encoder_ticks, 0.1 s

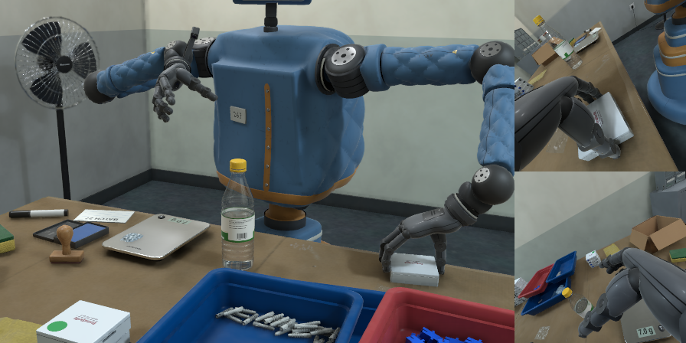R joints 82 28 -68 138 34 -73 133, 426 69 306, 3 88 -47, 100 -7 -5, 96, tips 17 -13 122, 29 106 124, 6 107 125, -18 107 121. L joints 57 106 -92 92 155 -56 -110, 274 548 21, -3 -12 -99, -52 85 -9, 87, tips 17 6 123, 28 -98 125, 6 -99 125, -17 -99 121. Torso joints 283. Camera 1238 995 500, -71 -64 -28, -67 74 1
2979,2372,1276,3618,2440,1215,3561,96,17,-13,122,29,106,124,6,107,125,-18,107,121,2697,3249,1005,3096,3815,1410,800,87,17,6,123,28,-98,125,6,-99,125,-17,-99,121,283

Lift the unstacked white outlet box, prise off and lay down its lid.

2950,2353,1297,3590,2450,1245,3593,96,17,-13,122,29,106,124,6,107,125,-18,107,121,2697,3249,1005,3096,3815,1409,800,82,17,5,123,28,-97,125,6,-94,125,-17,-94,121,283
